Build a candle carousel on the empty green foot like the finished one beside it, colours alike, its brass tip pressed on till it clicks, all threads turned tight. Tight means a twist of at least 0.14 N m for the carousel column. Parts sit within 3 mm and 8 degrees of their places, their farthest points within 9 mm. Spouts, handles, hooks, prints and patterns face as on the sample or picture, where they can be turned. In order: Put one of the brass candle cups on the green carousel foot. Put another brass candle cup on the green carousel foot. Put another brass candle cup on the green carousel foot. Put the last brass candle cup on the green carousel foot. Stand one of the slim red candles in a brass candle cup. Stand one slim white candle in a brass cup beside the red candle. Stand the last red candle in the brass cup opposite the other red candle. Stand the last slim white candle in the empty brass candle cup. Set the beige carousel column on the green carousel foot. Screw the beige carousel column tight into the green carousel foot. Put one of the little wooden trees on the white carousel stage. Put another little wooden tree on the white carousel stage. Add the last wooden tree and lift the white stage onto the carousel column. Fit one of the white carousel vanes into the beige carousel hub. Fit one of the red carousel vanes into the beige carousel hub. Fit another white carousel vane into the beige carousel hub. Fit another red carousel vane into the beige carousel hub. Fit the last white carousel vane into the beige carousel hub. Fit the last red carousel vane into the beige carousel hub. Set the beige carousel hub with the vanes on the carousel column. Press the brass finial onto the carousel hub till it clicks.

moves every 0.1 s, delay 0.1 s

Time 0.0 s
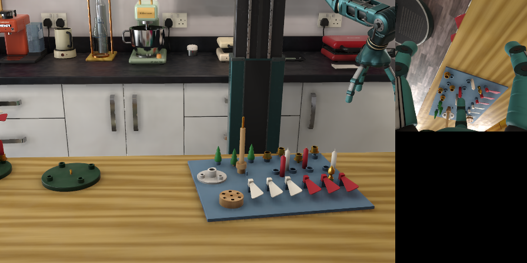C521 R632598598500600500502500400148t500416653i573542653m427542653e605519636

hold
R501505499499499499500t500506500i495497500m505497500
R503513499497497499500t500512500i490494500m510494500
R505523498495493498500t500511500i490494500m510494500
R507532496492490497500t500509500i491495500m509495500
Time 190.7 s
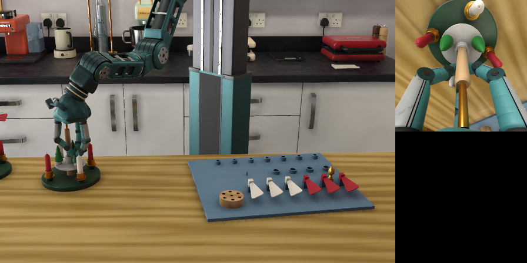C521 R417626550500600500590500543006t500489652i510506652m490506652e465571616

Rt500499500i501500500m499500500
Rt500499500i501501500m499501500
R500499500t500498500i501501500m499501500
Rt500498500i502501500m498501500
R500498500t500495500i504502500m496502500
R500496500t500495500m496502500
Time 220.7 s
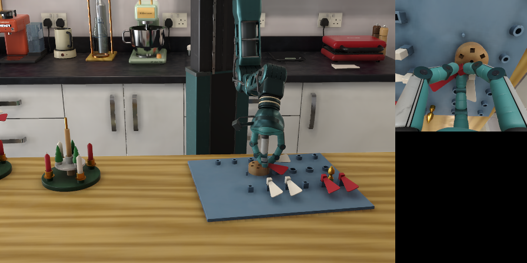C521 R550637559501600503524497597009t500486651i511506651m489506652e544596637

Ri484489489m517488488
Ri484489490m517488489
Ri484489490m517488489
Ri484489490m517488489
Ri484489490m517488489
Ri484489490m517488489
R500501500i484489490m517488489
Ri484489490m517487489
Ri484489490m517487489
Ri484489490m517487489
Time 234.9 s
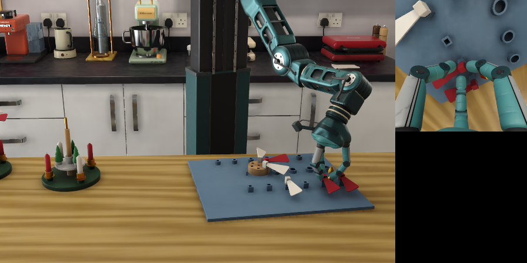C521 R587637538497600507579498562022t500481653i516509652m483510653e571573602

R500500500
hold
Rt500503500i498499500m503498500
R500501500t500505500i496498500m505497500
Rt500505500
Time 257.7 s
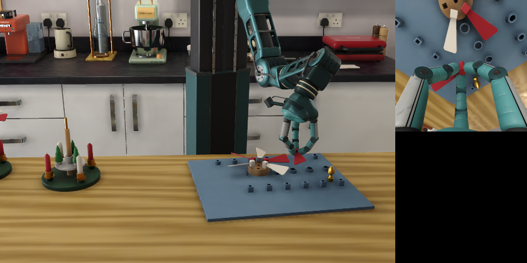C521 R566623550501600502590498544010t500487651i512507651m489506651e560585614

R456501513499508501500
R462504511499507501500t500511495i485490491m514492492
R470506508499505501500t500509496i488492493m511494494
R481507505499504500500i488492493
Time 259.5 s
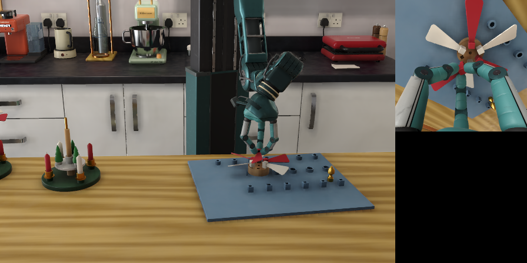C521 R545627556500600500595500531010t500487652i512507652m489506651e549591623

R500515500t500510495i488491493
R501513500i488491493
R501510500i488491493
R500509500i488491493
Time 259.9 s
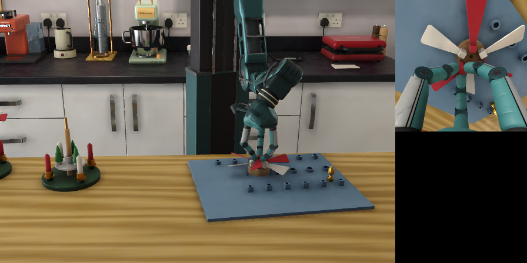C521 R545632556500600500595500531010t500487652i512507652m489506651e548592624

R500508500i488491493
R500508500i488491493
R500509501i487490492m512493493
R500510502t500512494i485489491m514492492
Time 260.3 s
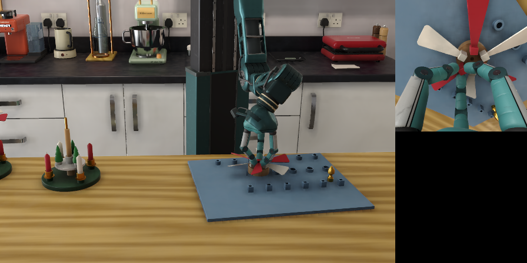C521 R545635556500600500595501531010t500487651i512507652m489506651e548592625

R500511502t500513493i484488490m516491490
R500512501t500514492i483488489m517490489
R500510501i483488489
R500508502i483488489
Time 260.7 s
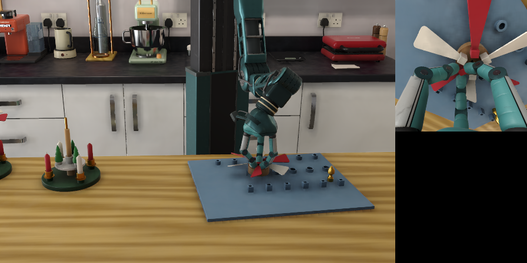C521 R545637556500600499595501531009t500487651i512507651m489506651e548592625

R500506501i483488489
R500503500i484488490
R501500499501497500500i484488490
R501499499501493500500i484488489m516490490
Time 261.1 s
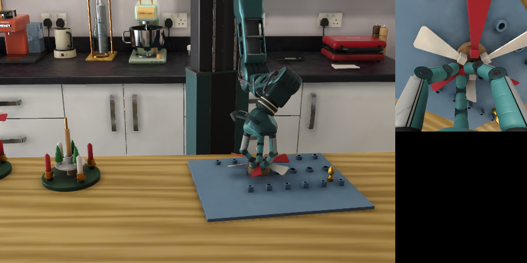C521 R545637556500600500595500532009t500487651i512507651m489506651e548592625

R502499500500488500500i483488489
R503499500500485500500t500512494i486489491m513492492
R504499500500483500500t500509495i489491493m511493494
R504499500500482500500i489491493m511493494
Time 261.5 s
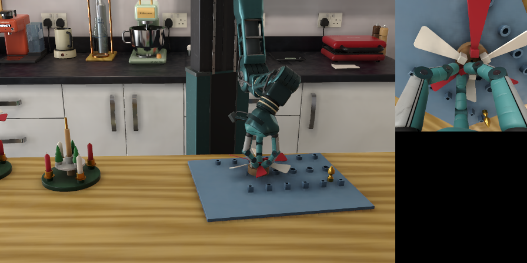C521 R546637556500600500587500549010t500487651i512507651m489506651e548593627

R504500501499482500500i489490493m511493494
R503500501499482500500i489490493
R503500501500482500500i489490493
R504499501500482500500i489490493
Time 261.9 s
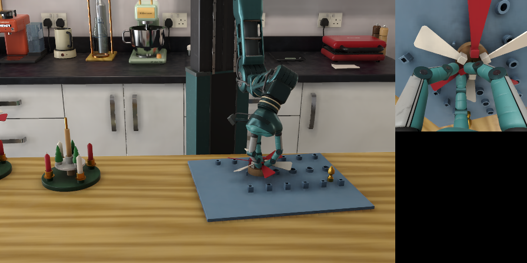C521 R547637556500600500571501571010t500487651i512507651m489507651e547594631

R503500501500484500500i489490493
R502501501500487500500i489490493
R501501501500491500500i489490493
Ri489490493
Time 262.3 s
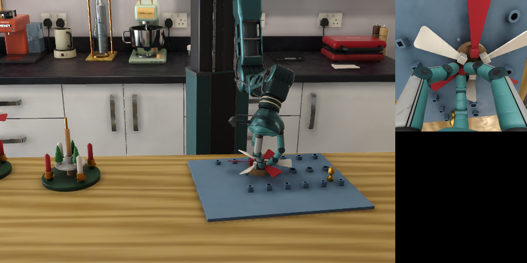C521 R548637557499600500554501584010t500487651i512507652m489507651e546595634

Ri489490493
Ri489490493
Ri489490493
Rt500505498i494495497m506496497
Rt500501500i499500500m501500500
R500499500t500499500i501500500m499500500
Rt500498500i501501500m499501500
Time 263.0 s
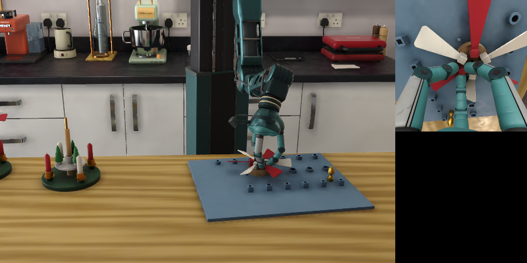C521 R548637557499600500552501585012t500486652i513507652m488507652e546595635

Rt500498499i502501499m498501499
hold
R501499500
R501497500t500499500i501501500m498501500
R501493500t500498501i502501501m498501501
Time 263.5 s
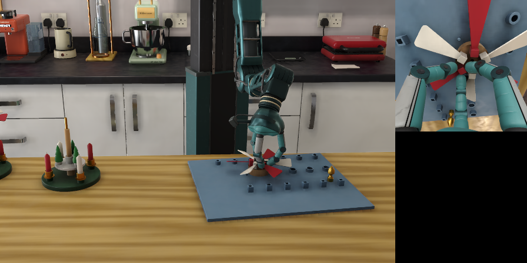C521 R549636557499600500552501585017t500484651i515509651m486508651e546595635

R501487501500499500500t500498501m498501501
R508482508500497500500t500498501m498501501
R520480519500494500500
R531482528500493500500
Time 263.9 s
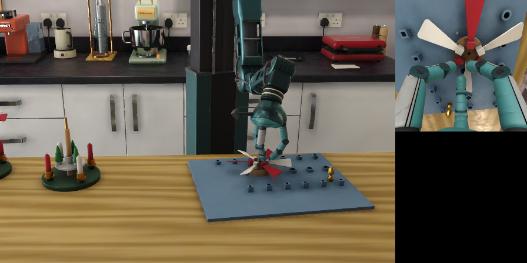C521 R550631558499600499551501586020t500482652i516509652m484509652e546595635

R537486534500492500500
R540490537501492500500
R541493537501492499500
R541495537501492499500
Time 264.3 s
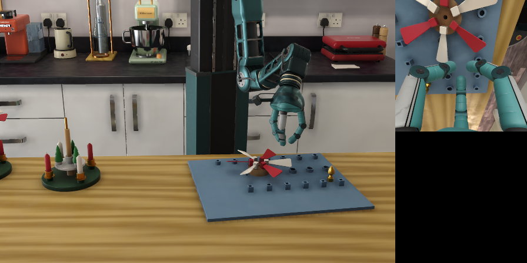C521 R567624574499600499539501592021t500481652i516509652m484510652e548597642

R541497537501492499500
R542498537501491500500
R542499537501491500500
R542500538501492499500
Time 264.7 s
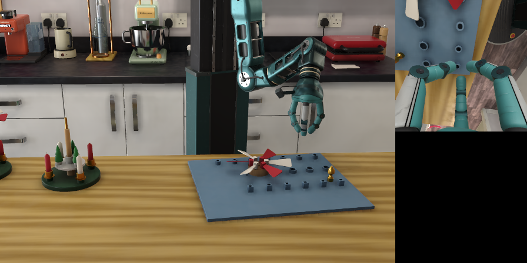C521 R585623590499600499527501596021t500481652i516509652m483510652e549598648

R541500538501492499500
R541501537501492500500
R542502536501492500500
R541504536501492499500
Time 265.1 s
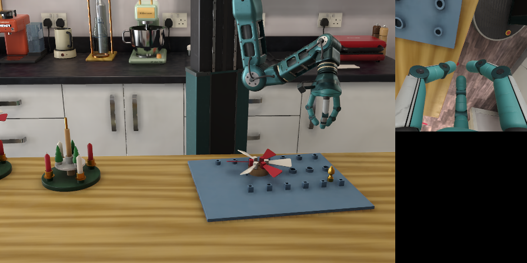C521 R603623606499600499515501599021t500481652i516509652m483510652e553597650

R539506535501492499500
R534508531501493499500
R528509525501494499500
R520510518500495500500
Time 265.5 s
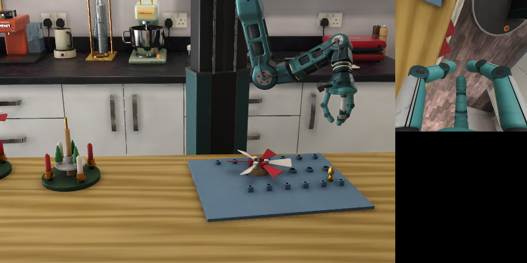C521 R619626620500600500504500600021t500481652i516509652m483510652e561596651

R512510511500497500500
R505508505501498499500
R501504501
hold
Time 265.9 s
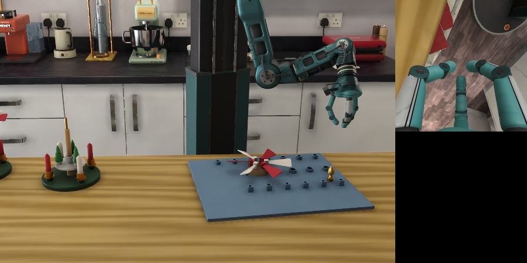C521 R624630624500600500500500600021t500481652i516509652m483510652e563596652

hold
hold
B500500498
B500500492
B500500483
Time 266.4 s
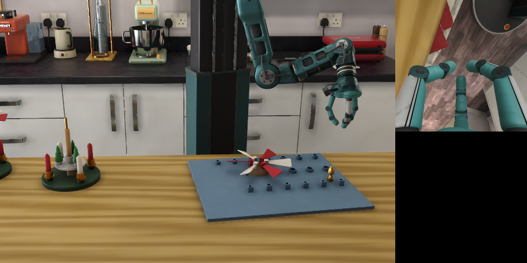C521 R623630624500600500500500600021t500481652i516509652m483510652e562596652

B501500473
B501500464
R500500499 B501500456
B500500449
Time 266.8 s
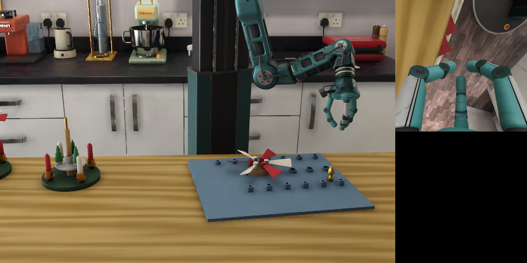C521 R620630617500600500507500600021t500481652i516509652m483510652e561596650

R499500499 B501500442
B501500436
B501500430
B501500426
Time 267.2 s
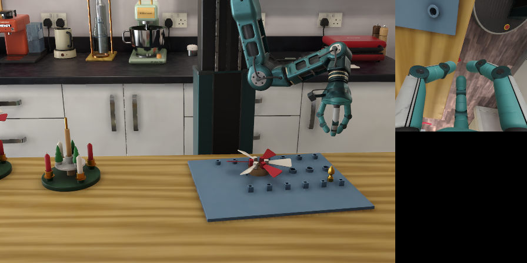C521 R608630603500600500524500597021t500481652i516509652m483510652e556596645

B501500422
B501500420
B501500418
B502500417
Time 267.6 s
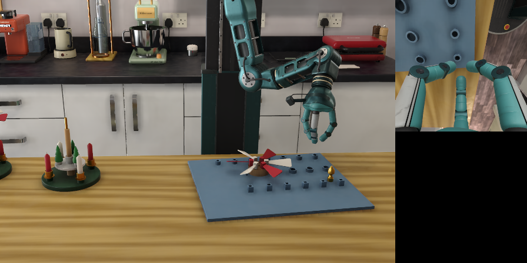C521 R590630587500600500545500589021t500481652i516509652m483510652e549596641

B502500417
B501500419
B501500421
B501500424
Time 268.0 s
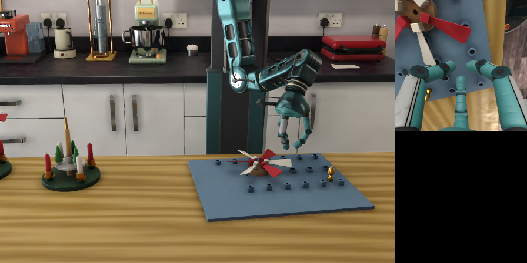C521 R567630575500600500566500575021t500481652i516509652m483510652e541596637

B501500429
B501500434
B501500440
B501500447
